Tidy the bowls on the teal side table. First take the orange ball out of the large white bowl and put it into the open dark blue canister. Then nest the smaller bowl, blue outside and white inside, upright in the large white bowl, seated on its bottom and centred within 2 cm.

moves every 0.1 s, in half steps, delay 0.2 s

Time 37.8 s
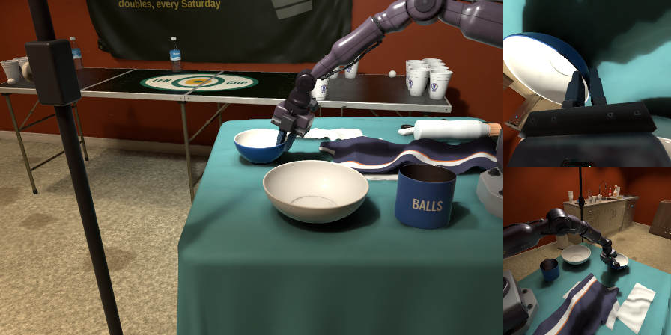C525 R521602500472595513586531458006e594514474

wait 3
R502482494
R503462488
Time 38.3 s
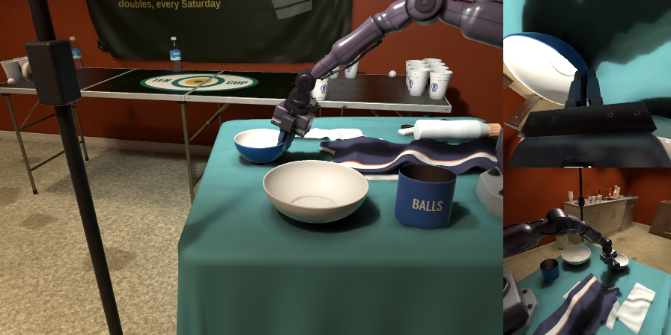C525 R521602500472595513586531458006e594514474

R505440479502502501500
R510428468
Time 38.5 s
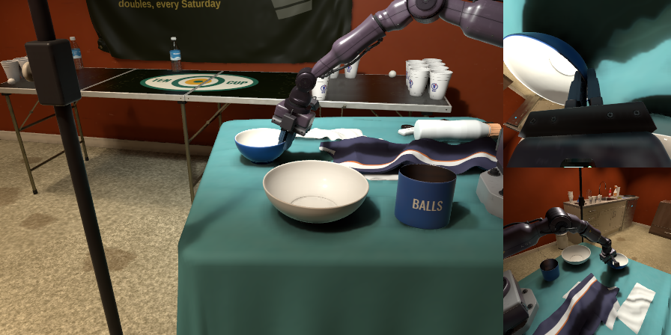C525 R521599499473595513586530458006e594513474

R515426452502502501500
R520436439502502501500
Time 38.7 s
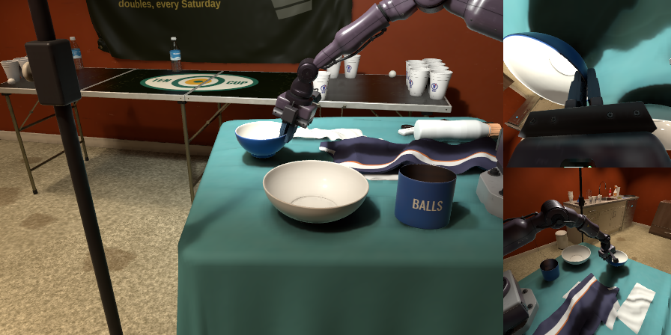C525 R522593497473595513585530458006e595507473

R524454425502502501500
R526470414502502501500
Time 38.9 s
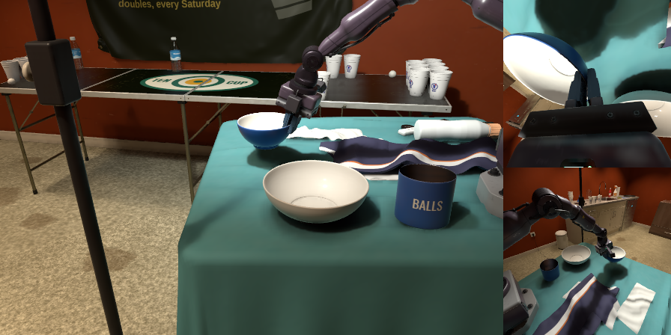C525 R524585491473595514585530457006e597499469

R528482408500504500500
R530488405
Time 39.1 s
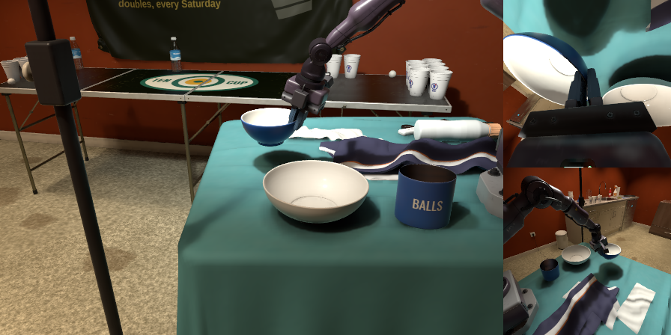C525 R527581482473595515585530456006e600492464

R532492406500502500500
R532492403502502501500
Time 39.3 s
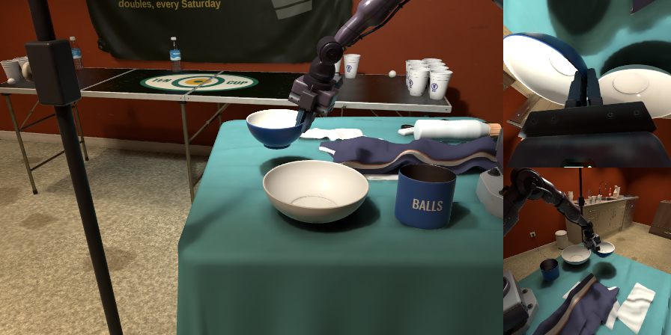C525 R531579472474595515584530455006e601487458

R530492405502502501500
R530492405500502500500
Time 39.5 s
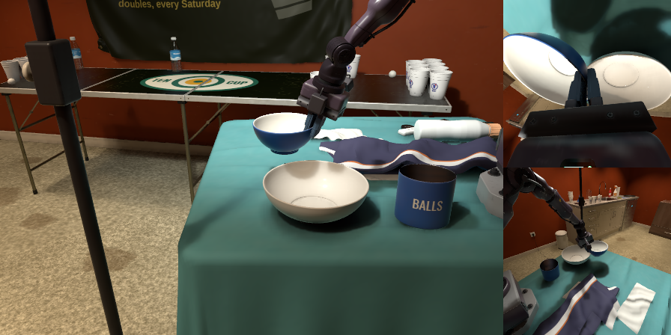C525 R535579462474595515584530454006e603483452

R530496409500504500500
R529502414
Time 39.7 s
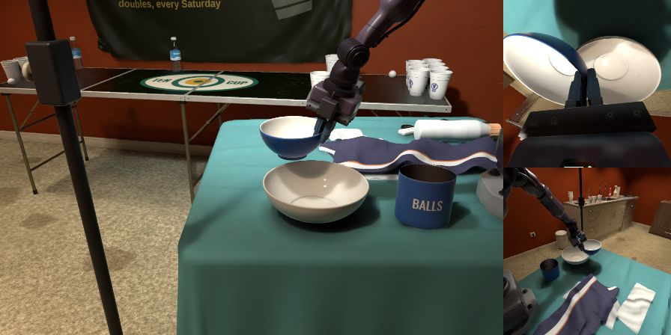C525 R538578452474595516583530454006e604480445

R528510420499502502500
R524514429
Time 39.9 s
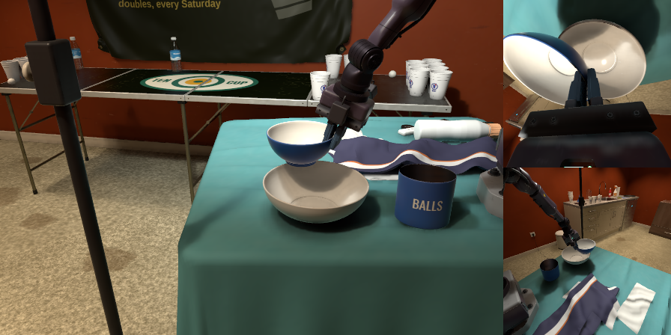C525 R542578442474595516583530452006e606478438

R517514446
R512510465502502501500
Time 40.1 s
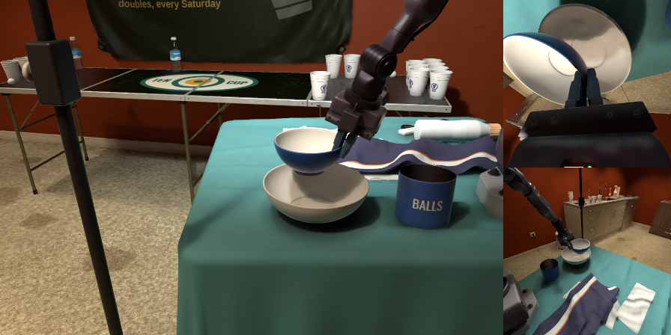C525 R545580433474595516582530451006e607477433

R505504482
hold
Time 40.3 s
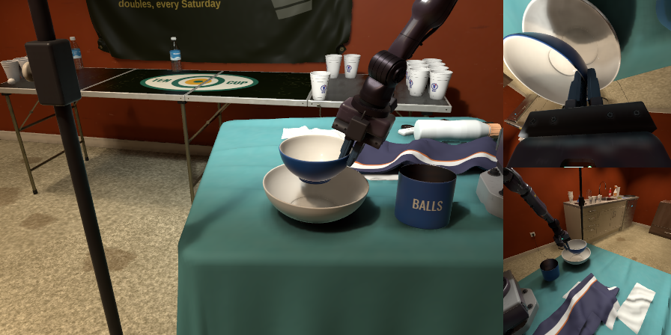C525 R547581428474595516582530451006e607477429

hold
hold
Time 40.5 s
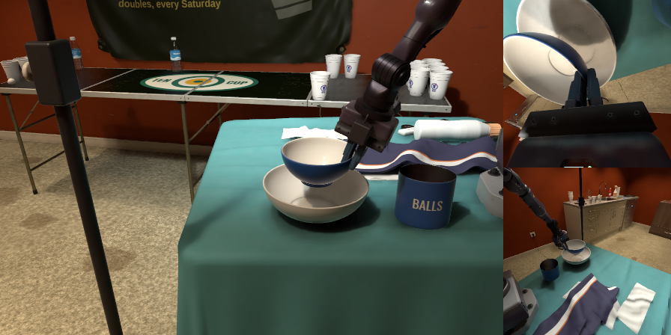C525 R547582427475595516582530451006e607477427

R497514501501500503500
R497532501
R497546501
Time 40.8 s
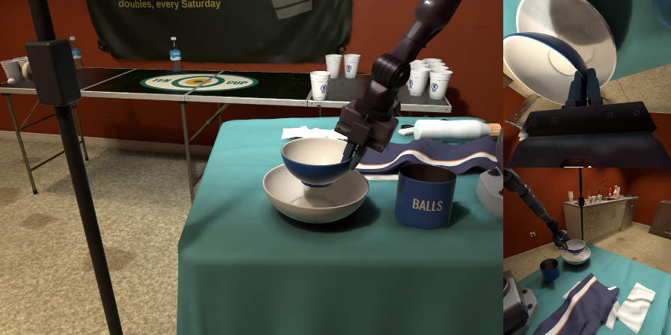C525 R547582427475595516582530451006e607477427

R497552501
R497552501
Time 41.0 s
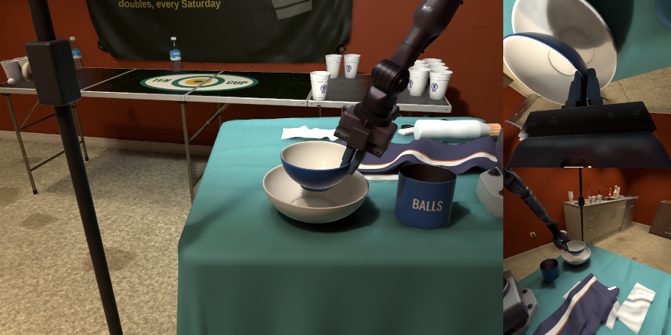C525 R547585427474595516582531451006e605479426

R499548502
R500536500
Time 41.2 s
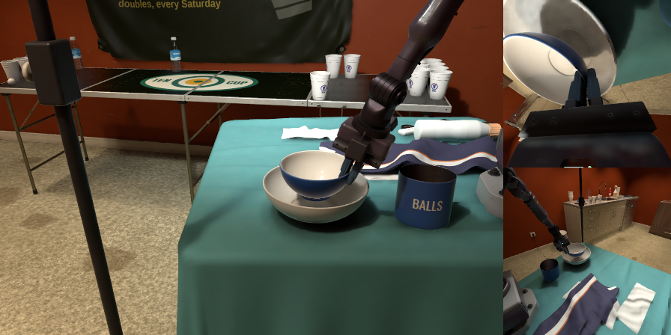C525 R547591427474595516581530451006e601483424

R500522500
R499508502
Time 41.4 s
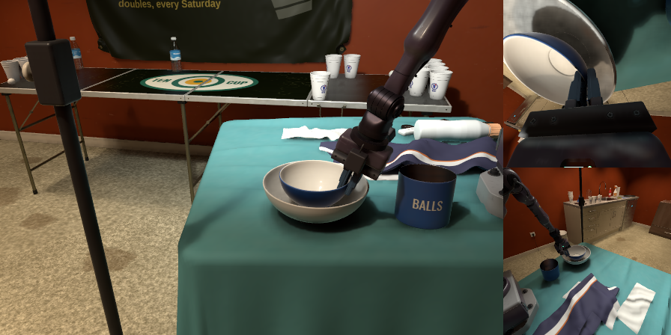C525 R546597427474595516581531451006e598487422

hold
hold
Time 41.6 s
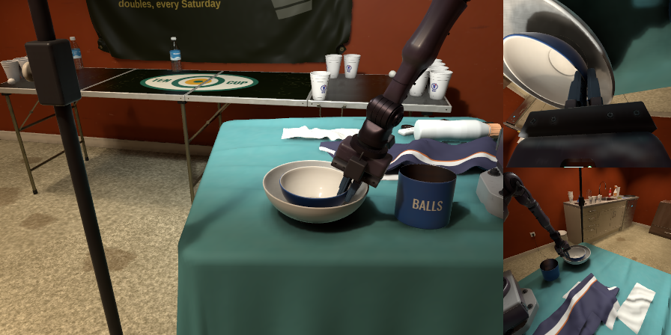C525 R546600427474595516581531451006e597489421

R503504499500500500510
R503504499498500499509
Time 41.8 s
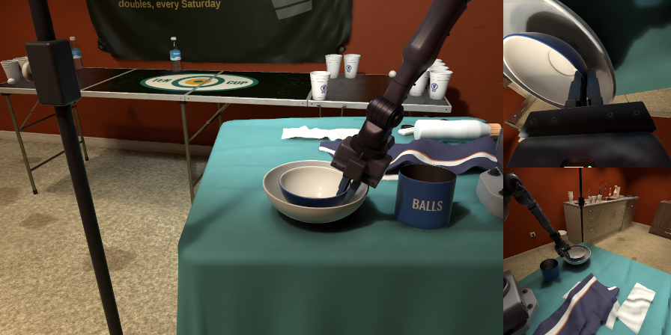C525 R546600427473595516581531451006e597489420

hold
hold
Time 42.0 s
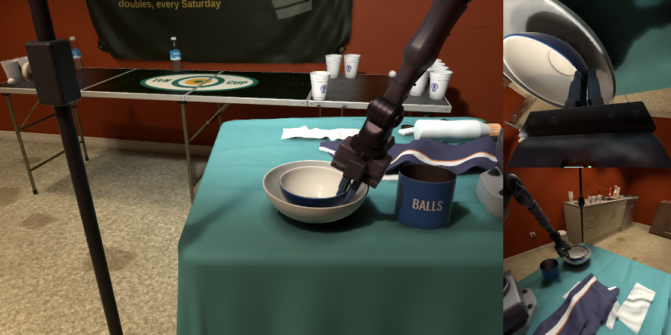C525 R546600427473595516581531451016e597489420

R501490498
R505476496
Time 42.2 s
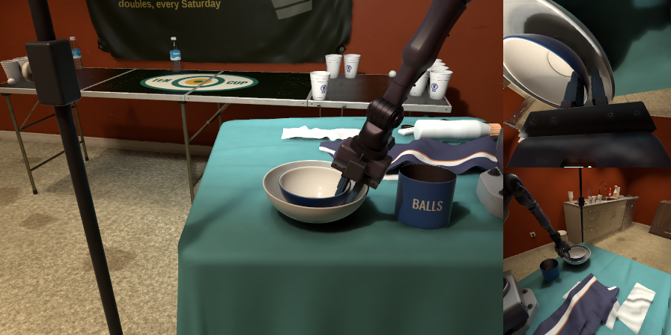C525 R547600427473595516581531451015e597489421

R512458493
R517438490
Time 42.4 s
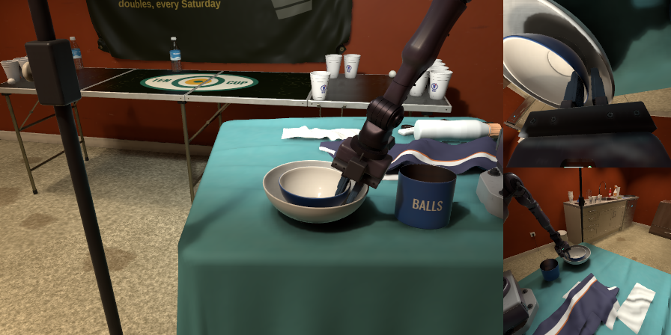C525 R547599427473595516581531451015e597488421

R518424488500500500521
R518418488
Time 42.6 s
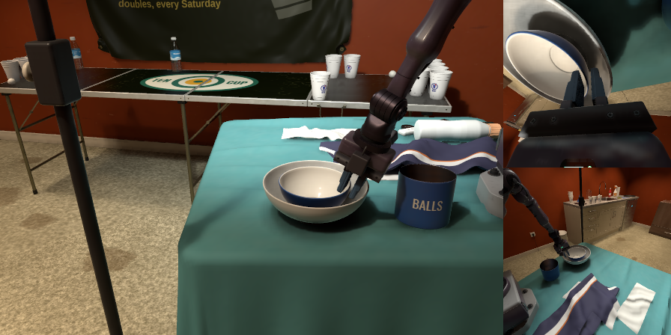C525 R548595426473595515581531451015e600485422

R516420491501500498540
R510426492501500498540
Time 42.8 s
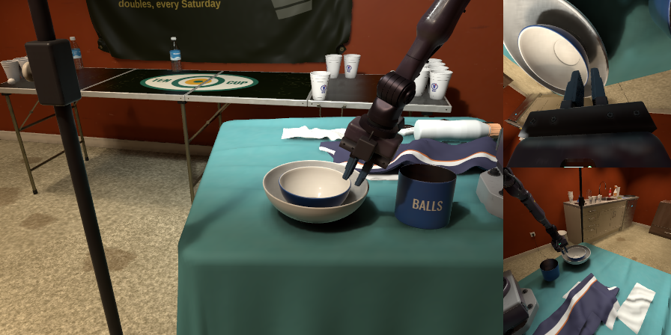C525 R550587425473595515581531451019e606479424

R507440497500500500536
R504456498
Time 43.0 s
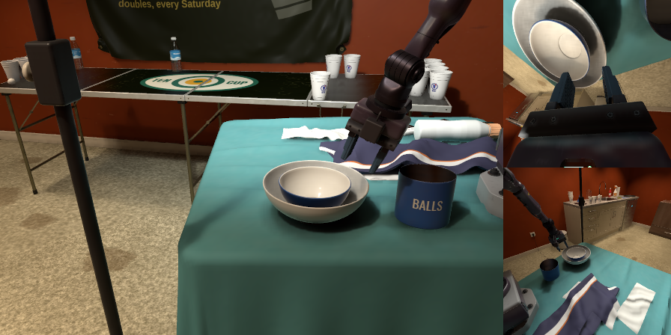C525 R552578424473595516581531451057e612474426

R501476498
R500490500
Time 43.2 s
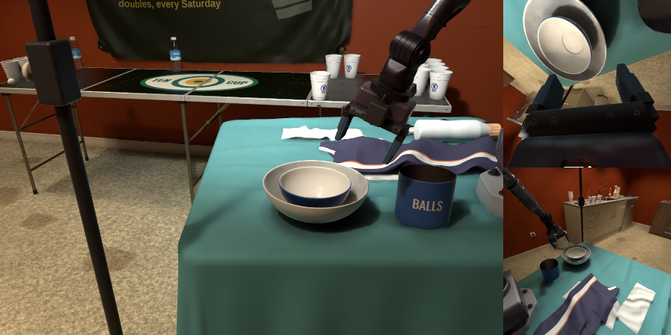C525 R553571423473595516581531451094e617471428

R500498500
hold
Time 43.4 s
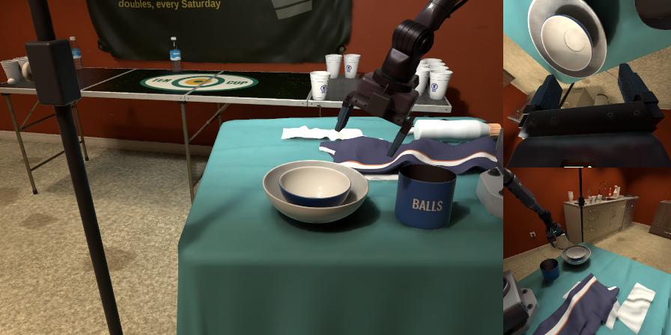C525 R553568423473595516581531451093e618470428

hold
hold
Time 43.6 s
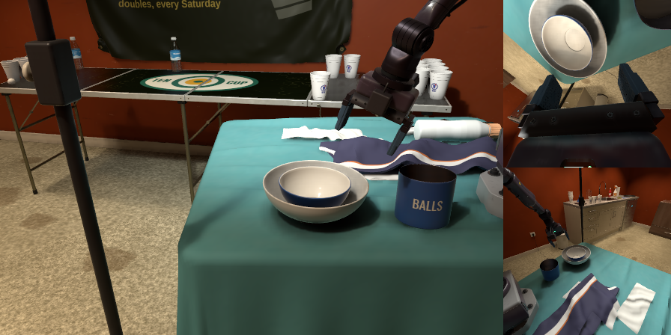C525 R553568423473595516581531451093e619469429

hold
hold
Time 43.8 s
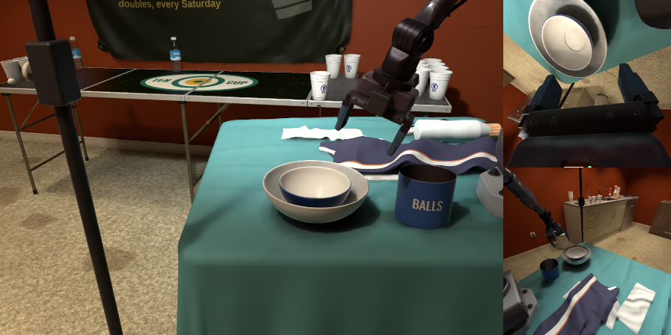C525 R553568423473595516581531451093e619470428

hold
hold
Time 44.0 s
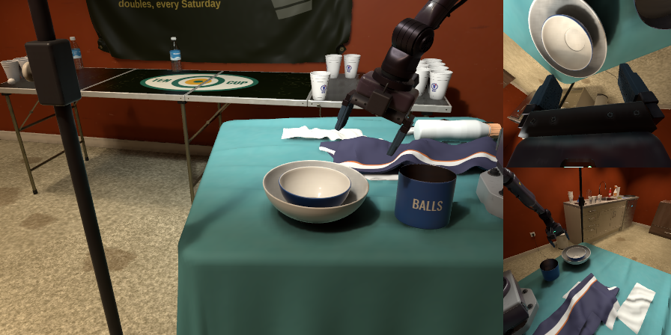C525 R553568423473595516581531451093e619470428

hold
hold
